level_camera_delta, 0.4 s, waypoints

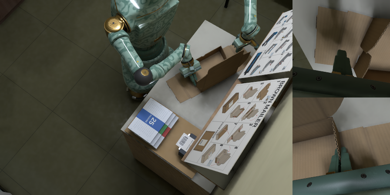R 193 1706 735, 33 75 -57, -86 0 -50, 3. L 444 1670 914, -10 99 -5, -87 -11 -49, 0. Base. Camera 1725, -5 93 36, 100 5 0

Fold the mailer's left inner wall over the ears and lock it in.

R501510498501500495498 L577516530495500509500 B500500500
